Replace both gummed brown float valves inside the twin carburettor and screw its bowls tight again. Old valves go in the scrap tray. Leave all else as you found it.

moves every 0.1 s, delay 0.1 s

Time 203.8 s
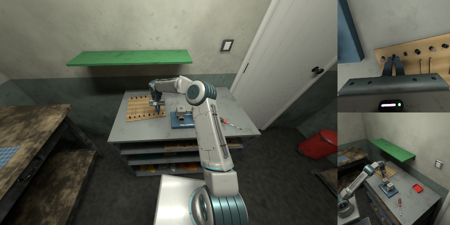C547 R480663400501600499400501496007e532572337

R500509500
R500509500
R500506500
hold
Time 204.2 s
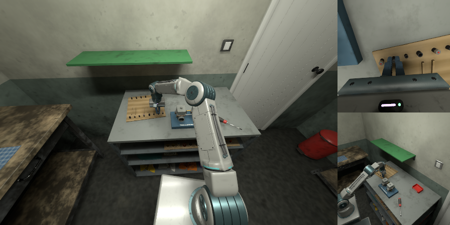C547 R480666400501600499400501496007e532573338

hold
R501500500500500500510
hold
hold
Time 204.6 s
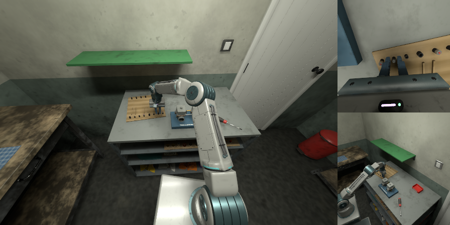C547 R480667400501600499400501496017e532574338

hold
R500498500
R500494500
R500487500
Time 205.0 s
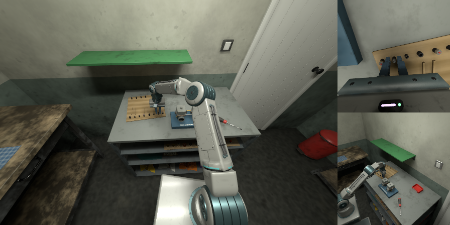C547 R480666400501600499400501496017e532574338

R500476500
R501465499
R505452498e507480489
R512446497500502500500e511477486
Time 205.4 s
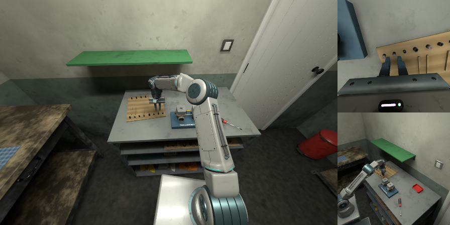C547 R481651400501600500400501496017e534567334

R524454495500515500500e515474482
R534468491500530500500e518472479
R546481489500539500500
R553487488500542500500
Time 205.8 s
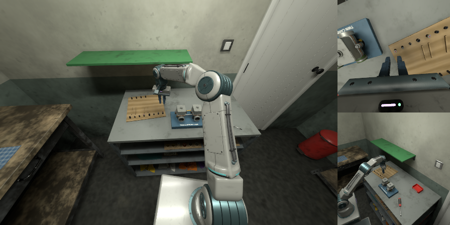C547 R492637397501600500403501525017e539558328

R556490487499543500500
R557491486499543500500
R557492486500543500500
R557492487500543500500
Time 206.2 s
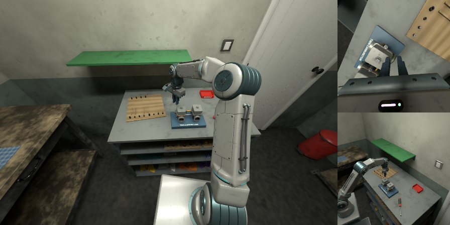C547 R519632391500600500444500583017e549544313

R554494487500543500500
R549499488500540500500e512489483
R533511492500526500500
R517520497500510500500
